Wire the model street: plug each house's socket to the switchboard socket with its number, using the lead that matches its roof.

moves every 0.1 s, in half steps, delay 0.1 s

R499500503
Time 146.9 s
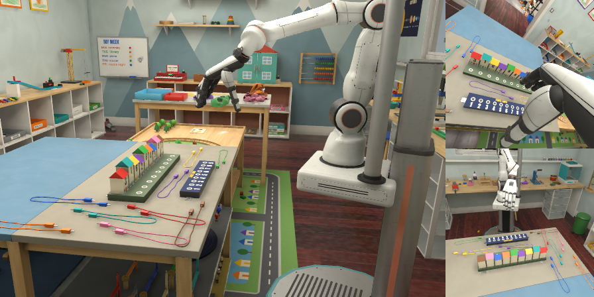C516 R498558608501600500410500544136t521485675i530648677m506649678r482650673l460647646e631475593

R499496503
R499484503e501482502
R499468503e500464500
R500454504e501456502
R500450504e503458501
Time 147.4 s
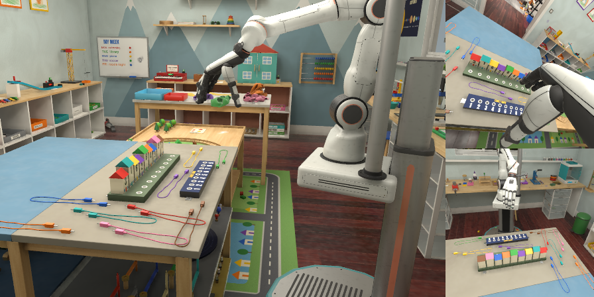C516 R498550608501600501410500544136t521485675i530648677m506649678r482650673l460647646e631469593

R497452503e503458501
R497456503e501458502
R500462504e500460500
R500462504e501460502
R500468504e500460500
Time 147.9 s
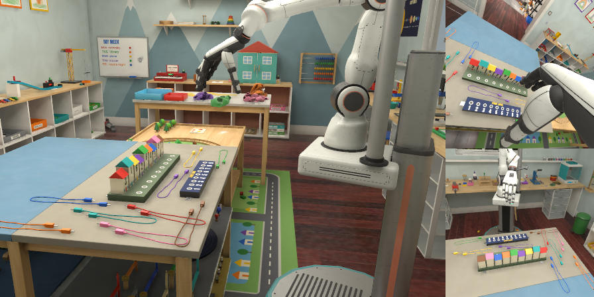C516 R498539608501600501410500544136t521485675i530648677m506649678r482650673l460647646e631457593

R499480503e498464501
hold
hold
hold
hold
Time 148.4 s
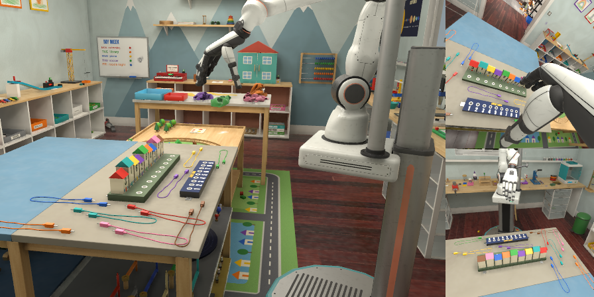C516 R498537608501600500410500544136t521484675i530648677m506649678r482650673l460647646e631453593

hold
Rm500499500
Ri498500500m500483501r500491501l500499501
Ri495500500m501438481r500454496l502475509
Ri493500499m502419447r502414462l507431500
Ri494500499m503437436r503423433l510412463
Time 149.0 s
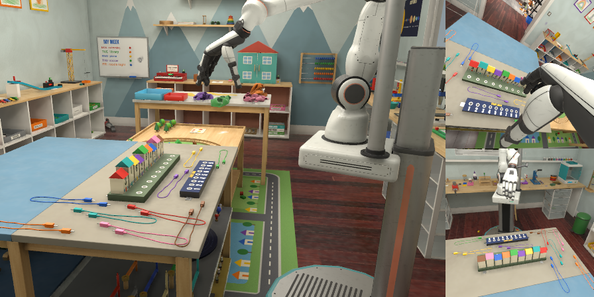C516 R498537608501600500410500544112t521484675i525648677m507588658r483599666l462617655e631453593

Rm502474453r503458429l507439435
Rm501494480r501491459l503478442
Rm500498491r501499486l500499472
Rm500500494r500500497l501500495
Rt500501500i499493502r500500497l501500496
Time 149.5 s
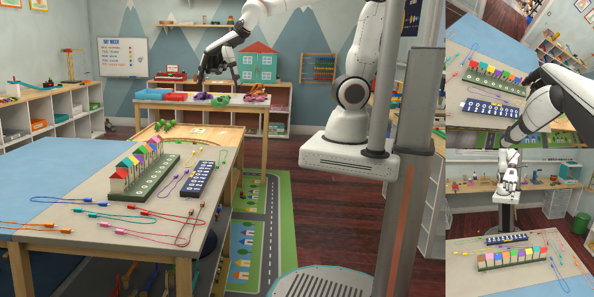C516 R498537608501600501410500544099t521484675i522648676m508561608r486557596l469555588e631453593

R500498504t500507501i499486502
R500494504t500512502i500482502m500500499
Rt500516501i500487500
Rt500513500i500489500
Rt500510500i500489500
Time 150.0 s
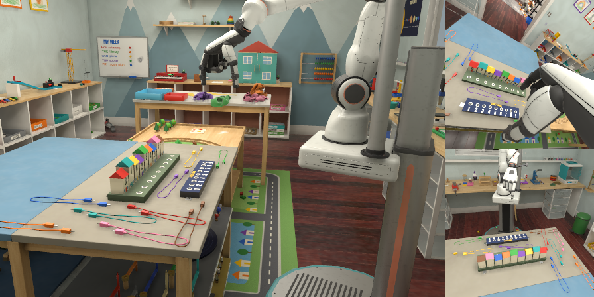C516 R498536608501600501410500544072t522501677i521628678m508562606r486557593l470555585e631453593

Rt500510500i500488500
Rt500512500i500488498
Rt500510500i500488490
R498500505t500510500i501488483
R496502506t500509495i502489481
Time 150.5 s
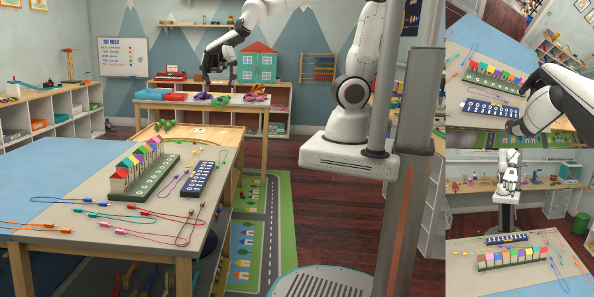C516 R498536608501600501410500544046t522516677i522606668m508562606r486557593l470555585e631453593

Rt500510488i502490488
Rt501510483i502490495
R500500504t500505488i501490499
Rt501506489i501495500
Rt501509493i500495500
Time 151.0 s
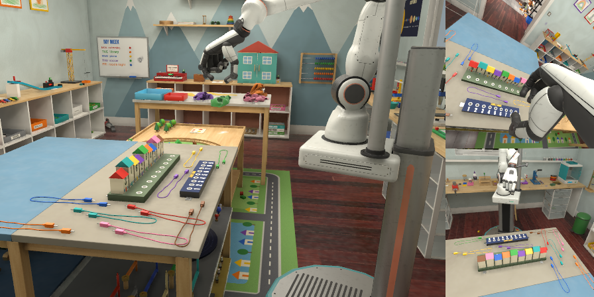C516 R498536609501600500410500544025t523530659i524592656m509561605r486557593l470555585e631453593

Rt502511495 B504504500
Rt501509499i500497500 B512512500
Rt501505500 B523522500
B533532500
Rt500502500 B538538499
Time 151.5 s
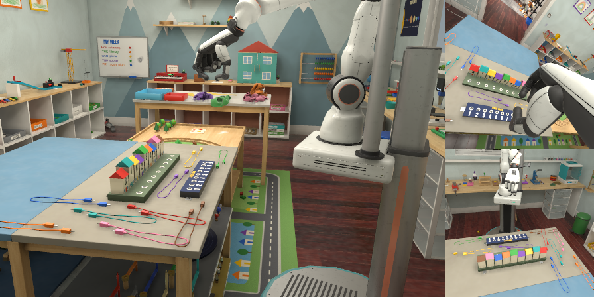C516 R486536605500600500410500544012t524542655i525589657m509561605r486557593l470555585e618453589

Rt500503500 B541540499
Rt500501499i501496499 B540540499
Rt500499500i500499500 B537536499
Rt500502499i500497499 B531531499
Rt500501500i499501500 B523523500
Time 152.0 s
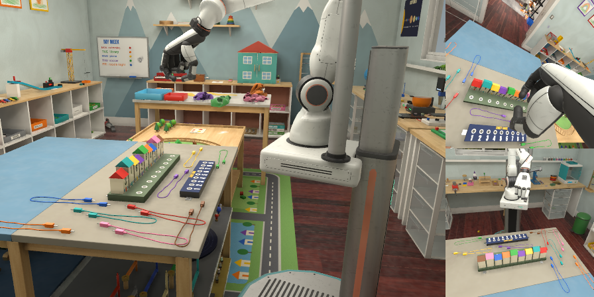C516 R458536596501600501410500544010t524543654i525588657m509561605r486557593l470555585e591453580

Ri500501500 B512513500
Ri500501500
hold
hold
hold
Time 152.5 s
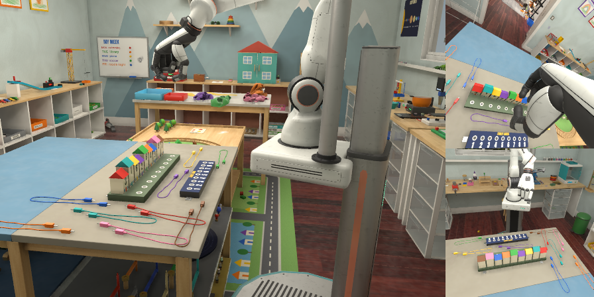C516 R455535594500600500410500544009t524544654i525589656m509562605r486557593l470555585e587453578

hold
hold
hold
R494502511510492507500t500497500i499503500
R485502520519484513500t500492500i499508500
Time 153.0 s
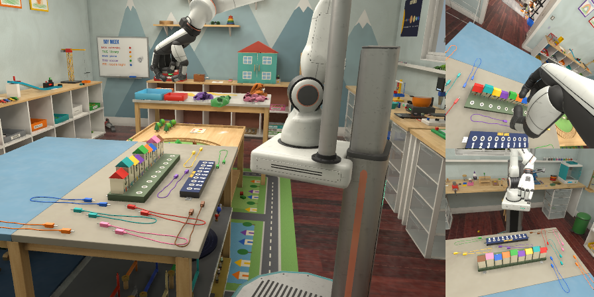C516 R454536595499600503409497542010t524544654i525589656m509562605r486557593l470555585e588453578

R470502542529478520500t499491500i498509500
R459502564537474523500i499507500
R458506573537472523500
R465508570530474519500
R477510561524478515500
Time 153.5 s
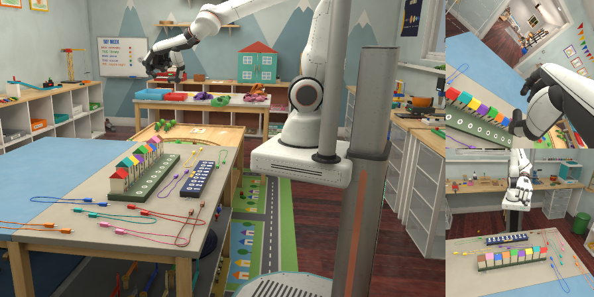C516 R443536611478593529405472516024t523535654i524599657m509562605r486557593l470555585e587453577

R484512553520482511500
R490508542514486507500
R494506536511488504500
R497504532508490503500
R497502528505492502500
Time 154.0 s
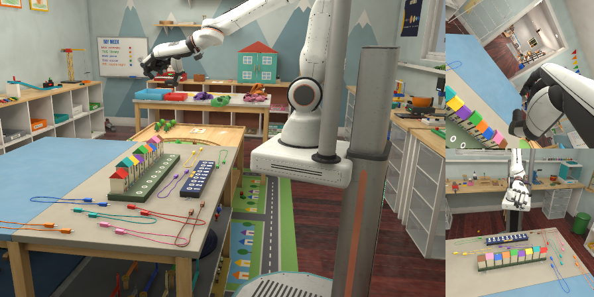C516 R440539621468587537406466498024t523535654i523599657m509562605r486557593l470555585e583452576

R497502523504494500500
R498502521504494500500
R499504522504492500500
R501508526504490500500
R500512530506488499500
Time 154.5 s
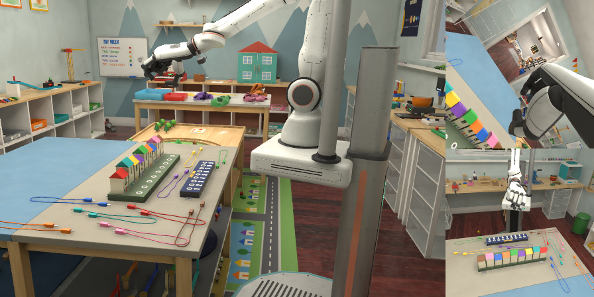C516 R439541626464585538407466490024t523535654i523599657m509562605r486557593l470555585e580452577

R499516533506486499500
R502524539505480498500
R505536546506474495500
R509550551505468491500
R516566552502460486500
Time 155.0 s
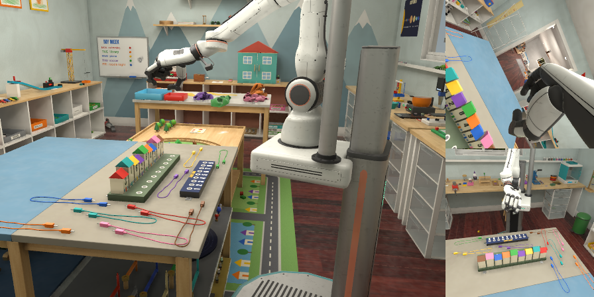C516 R441548636460584535410470468024t523535654i523599657m509562605r486557593l470555585e570452581

R523578551498454481500
R526588548494452476500
R525596541490450474500
R524596535490450474500
R524598529492450473500
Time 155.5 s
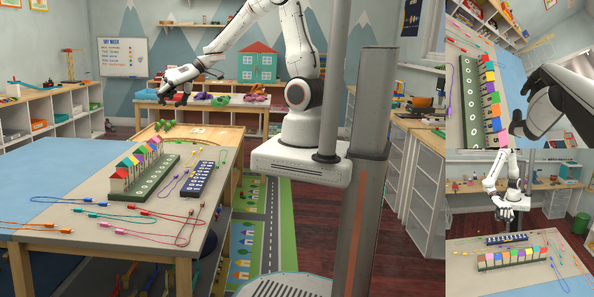C516 R449574646468594511432486428024t523535654i524599657m509562605r486557593l470555585e549459604

R523598523491450471500
R519598518491450471500
R515598515494450472500
R514600511496450471500
R512598508499450472500
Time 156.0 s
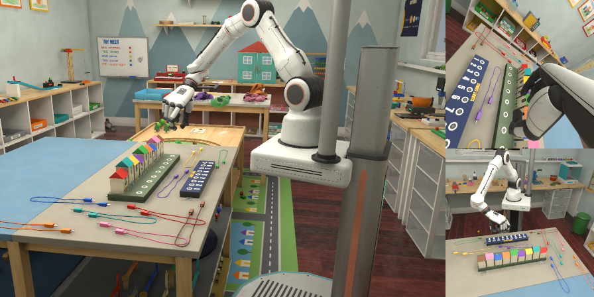C516 R455598648489599496466493406024t523535654i524599657m509562605r486557593l470555585e528479625

R509598505500450471500
R505594502503450472500
R503594501505450472500
R500588500508450473500
R497574499509456476500
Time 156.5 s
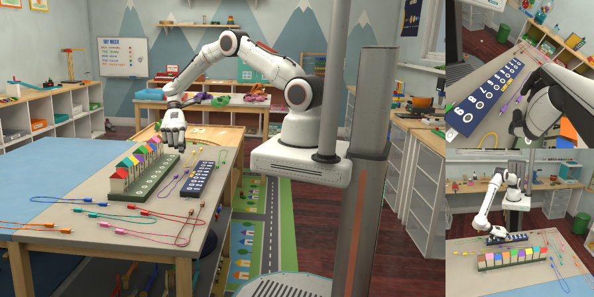C516 R460623649517599499512497401024t523535654i523599657m509562605r486557593l470555585e508507630

R497554499509464481500
R496536500507474486500
R496522500505482491500
R496510500505490496500
hold
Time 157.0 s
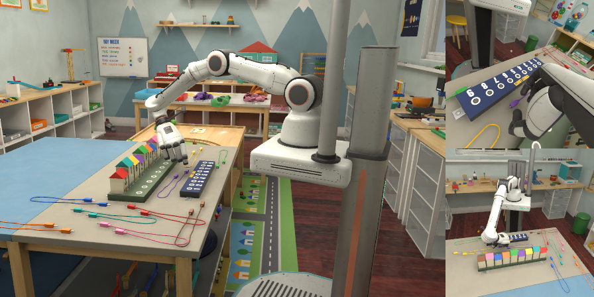C516 R460631649528596510534500406024t523535654i523599657m509562605r486557593l470555585e501520626

hold
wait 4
R498504501
hold
hold
hold
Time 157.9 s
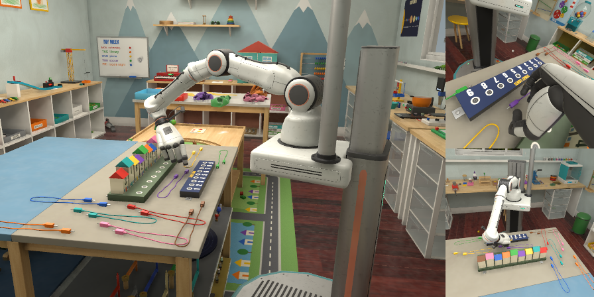C516 R460631649528596510534501406024t523535654i523599657m509562605r486557593l470555585e500519626

R501504502t500498500i500502500
R502508499498498501500
R503510497
R503512497500498500500
R503512497500496500500t500499500
R501512497
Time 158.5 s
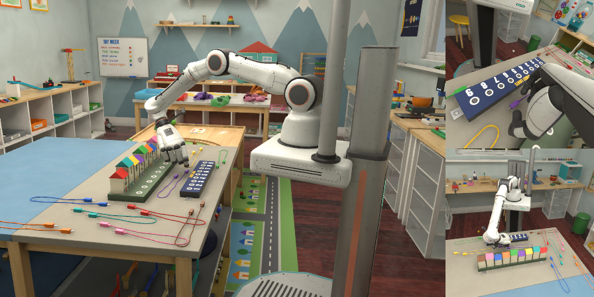C516 R461633648527596511536500407027t523533654i523601657m509562605r486557593l470555585e500519625

R501512497500496500500
R501512497499494498500
R501512497
R500512500498496501500
R500514500
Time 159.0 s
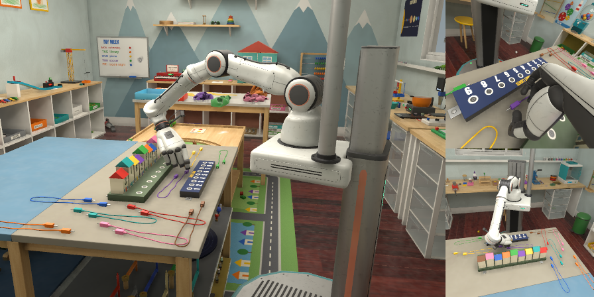C516 R462636647527596511539500408028t523532654i523601657m508562605r486557593l470555585e500520624

R500514500500496500500
R500514500
R499514503
R499514503
R497514503
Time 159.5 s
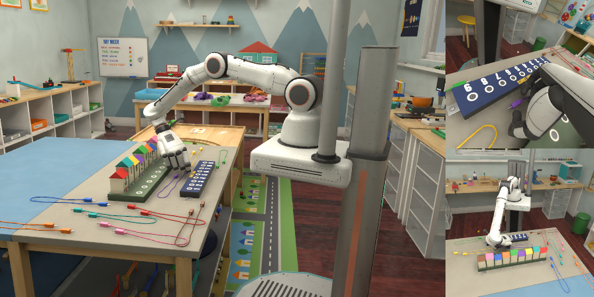C516 R462639646527596512541500409028t523532654i523601657m509562605r486557593l470555585e499522624

R497514503
R499514503
R499512503
R499510503
R497508503
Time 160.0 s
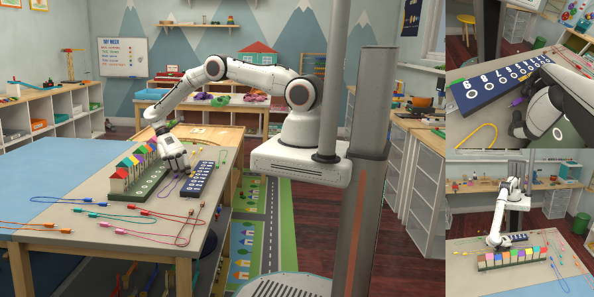C516 R462642646527596512541500409028t523532654i523601657m508562605r486557593l470555585e498524624

R497506503
R499508503
R499510503
R499502503
Rt500500501
hold
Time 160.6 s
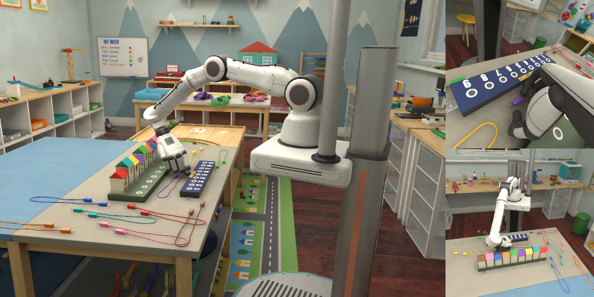C516 R462642646527596512541500409028t523532654i524601656m508562605r486557593l470555585e498524624

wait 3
Rt500506500i500496500
R499504503500498500500t501507500i501495500
Ri501495500
R499502503500502500500i500495500
R499502503500502500500t500502500i500495500
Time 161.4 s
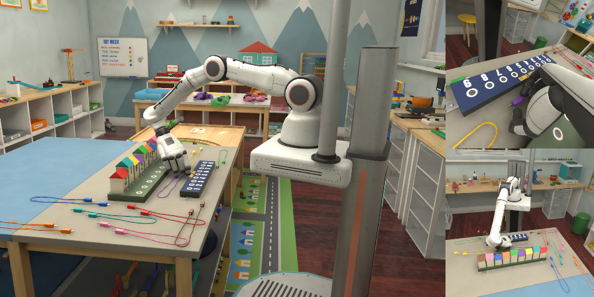C516 R462642646527596512542500409019t524539655i524596656m509562605r486557593l470555585e498524624

R499502503498498501500i500495500
R499502503498498501500t500502500i501495500
R499502503500502500500t500502500i501495500
Rt500503500i500495500
Rt500503500i500495500
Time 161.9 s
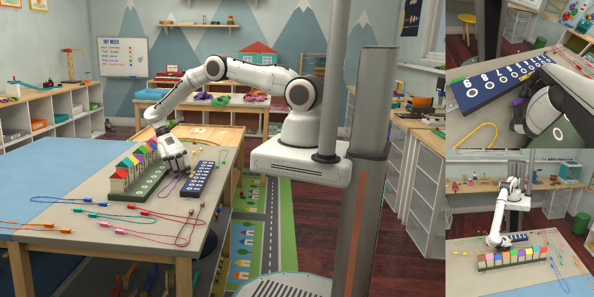C516 R462642646526596512541500409012t524542655i525589657m509561605r486557593l470555585e499524624

Rt500504500i500495500
Rt500501499i500497499
Rt500506498i501493497m500500497r500501497l500501497
Rt501507497i502492496m500500495r500500496l501500496
Rr500500496l501501496
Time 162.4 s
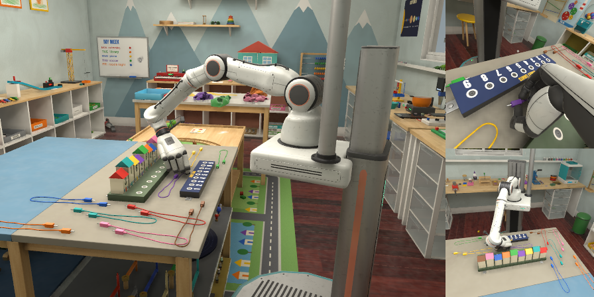C516 R462642646526596512541500409004t524547654i526583656m509561603r486557592l470556583e499524624

Rt500502500i500497500m500500495r500500496l501501496
Rt500502500m500500496r500501496l501501496
Ri500497500m500500496r500501496
Rt501504499i501495498m500500496r500501496l500501497
Rt501505499m500500496r500501496l500501497
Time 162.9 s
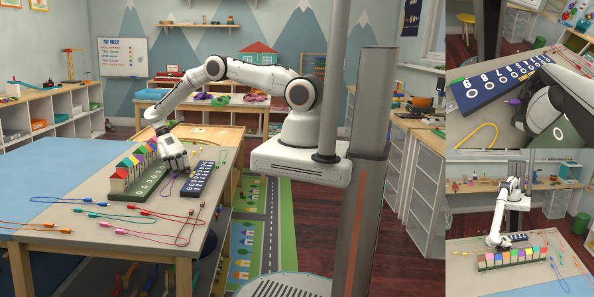C516 R462642646526596512541500409000t525549653i526580656m509561596r486557586l470557577e499524624

Rt500503499i500497499m500500499r500500499l500500499
R499504503500498500500t500500499i500501500m500500502r500500502l501499502
Rt500499500m500500503
R497502503499500498500t500498500i500502500r500500502
R497498503499502498500t500497500i500502500
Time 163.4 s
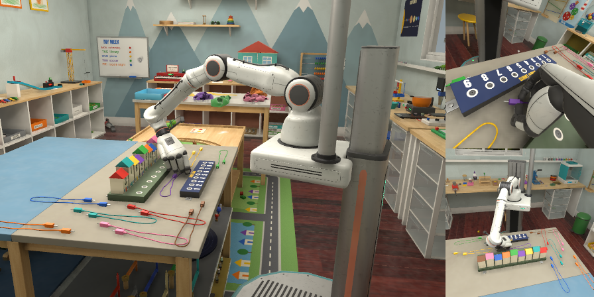C516 R462642646526596512542500409001t525549653i526581656m509561596r486557586l470557577e498524624

R497494503t500496500i499503500
R496486506t500492501i499509500m500500503r500500503l500500502
R493480510t499488501i498514500m500501505
R488480512t499491502m500502505l500499502
R487484515t499495500i499507500m500500506r499500503l500500502
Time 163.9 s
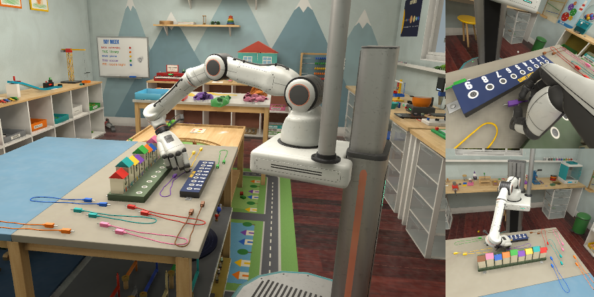C516 R461638648527596512541500409018t524538654i524593656m509562600r486557588l470557579e499523625

R489492514l500500502
R490498511r500500503l500500502
R492500508m500500501r500500503l500500502
Rr500500503l501500502
Rl501500502
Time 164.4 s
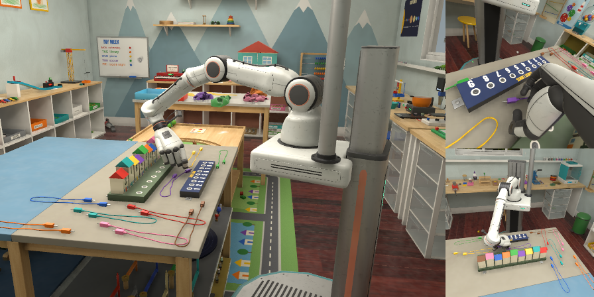C516 R459636650527596511541499409023t523535654i524598656m509561605r486557592l469556583e499525625

hold
Rl500499501
R501502502t501506500i501495500
R504504500500502500500
R509504500
R511504500500502500500i500497500l501500500
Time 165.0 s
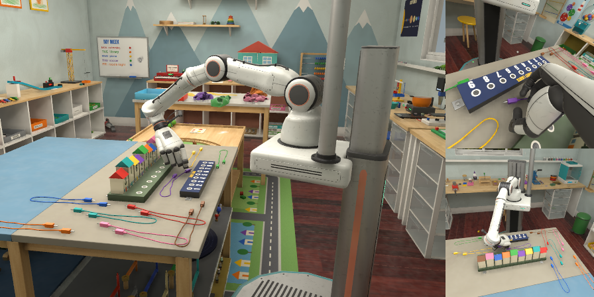C516 R460636649527596512540500408015t524541654i525593656m509562605r486557594l469555585e499524625

R509504500500504500500
R509504500500506500500t500501500
R509504500500508500500t500499500i500498499r500500499
R509506500500508500500t500500501i500499500r500500499
R507508501500508500500t500501499i500497499
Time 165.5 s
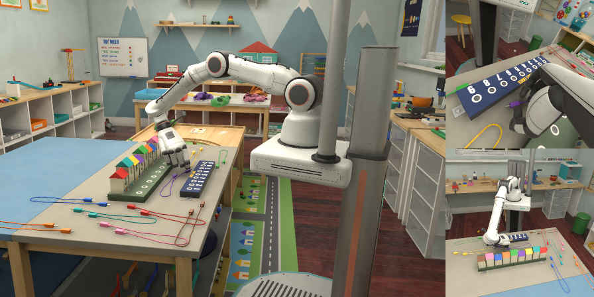C516 R463636649527596511535500406014t524541654i525591656m509562605r486557594l470555584e500520626

R505510502500506500500t501506498i501494498m500500496r500501496l500501497
R501512502500504500500t500501500i500501500m500500501r500500501l500500501
R501514502r500500501l500500501
R499514503
R499514503
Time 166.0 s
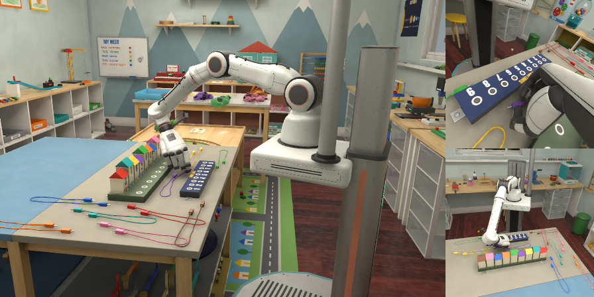C516 R464639649528596510532501405012t524543655i525591656m509561606r486557594l470556585e501521627

R496514502
R496512502
R497510503
R497508503
R499508503
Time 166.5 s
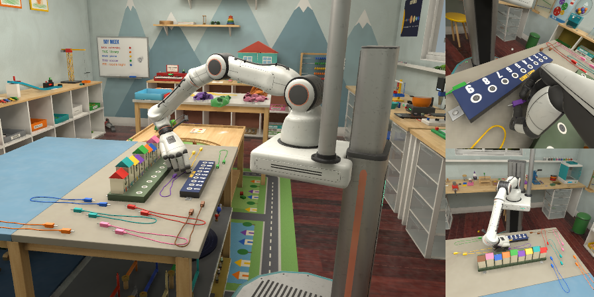C516 R463642649528596510532501405013t524542655i525591656m509561606r486557594l470556585e500523627

R499508503
R499508503
R499506503
R498508501
R499502503i500499501
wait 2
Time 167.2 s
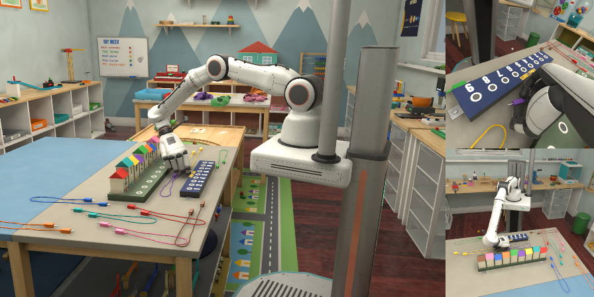C516 R463642649528596510532501405012t524542655i525591657m509561606r486557594l470556585e500524627

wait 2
Ri499500500
Rt500505500i500495500
hold
R498504501i501495500
Rt500503500i501495500
Ri501495500
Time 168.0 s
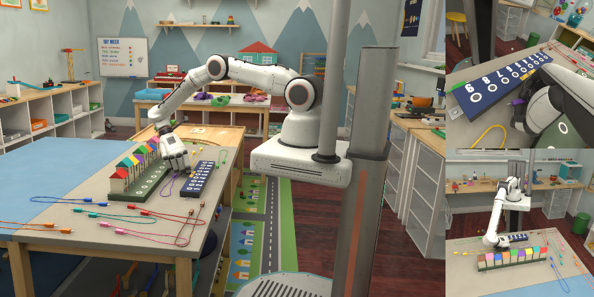C516 R463642648528596510532501405005t524547655i525585657m509561606r486557594l470556585e500524627

Rt500502500i500495500
Rt500499500i500499500
Rt500502498i500497498m500500498r500500499l501500499
Rt501507497i501493496m500500495r500500496l501500496
Rt501510496i502490495
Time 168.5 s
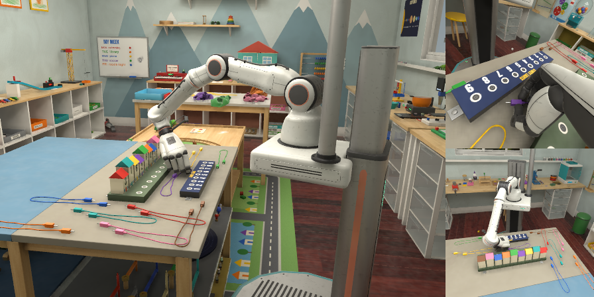C516 R463642648528596510532501405001t525549654i526581656m509561603r486557592l470556583e500524627

Rt501505498i501495498m500500495r500500496l501501496
Rt500503499i501497499m500500495r500500496l501501496
Ri500497499r500500496
Rm500500496r500501496l500501497
Rt500504499i500496499m500500496r500501496l500501497
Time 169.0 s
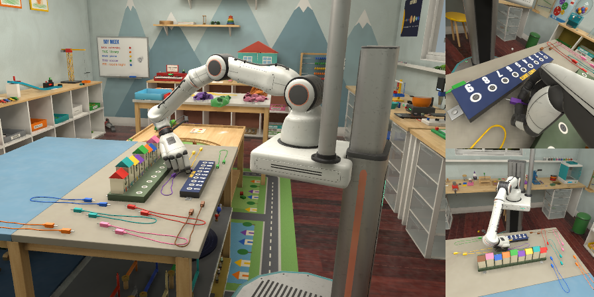C516 R463642648528596510532501405000t525550654i526580656m509562596r486557586l470557577e500524627

hold
Rt500505499m500500496r499501496l500501497
hold
Ri501495498m500501497r499501497l500501498
Rm500502498r500502498l500501498
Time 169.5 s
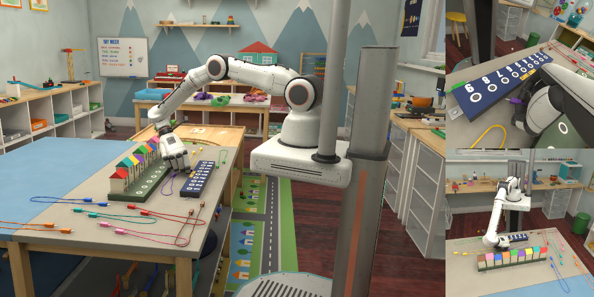C516 R463642648528596510532501405000t524550654i526580657m509562590r486558581l469559573e500524627

hold
hold
Rm500501499r499502499
hold
hold
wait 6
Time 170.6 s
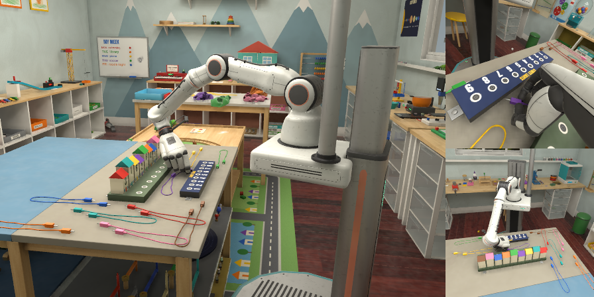C516 R463642648528596510532501405001t524550654i526580657m509564589r485561579l469559572e500524627

hold
hold
hold
hold
hold
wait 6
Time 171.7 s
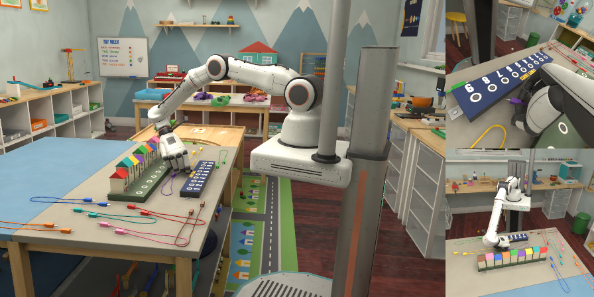C516 R463642648528596510532501405001t524550654i526580657m509564589r485561579l469559572e500524627

hold
hold
hold
hold
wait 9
R500474500498502501500
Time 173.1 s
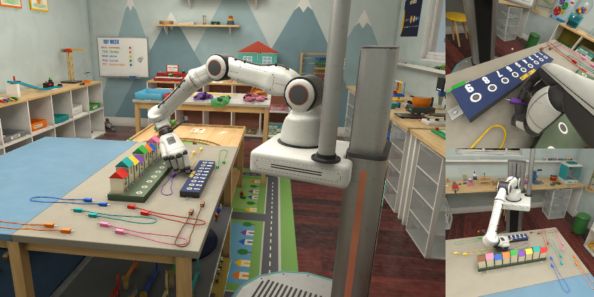C516 R463642648528596510532500405001t524550654i526580657m509564589r485561579l469559572e500524627

R499440494
R498406486497500503500t501505498
R500388471498500505500t501506497i501494497
R503382457498502505500t501508496i501493496
R503388442495502504500t501509496i501492496
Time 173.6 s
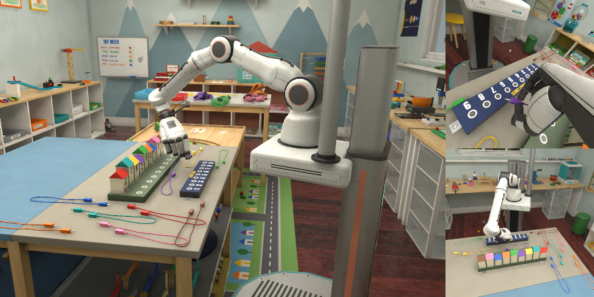C516 R464618642523597509531501405000t525551654i526580656m509564589r485561579l469559572e506501621

R503396429495502502500t501509496i502491495
R504404420495502502500t501510496i502490495
R505412412494502505500
R506418405494504505500t502511496i502489495
R506426401494504505500
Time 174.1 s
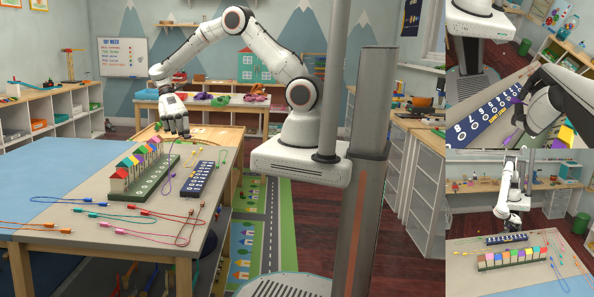C516 R465592619517598506530501405000t525551654i526580656m509564589r485561579l469559572e517477607

R505430397494502505500
R505434393492502508500
R503440389492504508500
R504444386492504508500
R503448385491502509500
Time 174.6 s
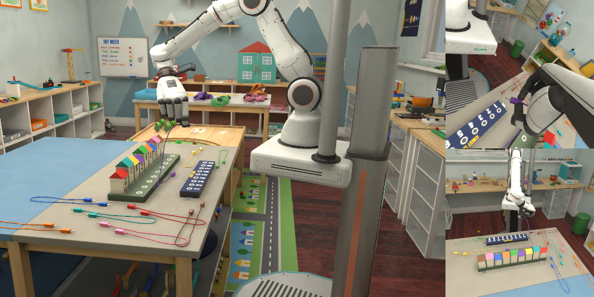C516 R465574589510599503528500404000t525551655i526579657m509564589r485561579l469559572e531463592

R503452383491502510500
R500458382491504510500
R499464380489504514500
R497470379488504516500
R488482380486504524500
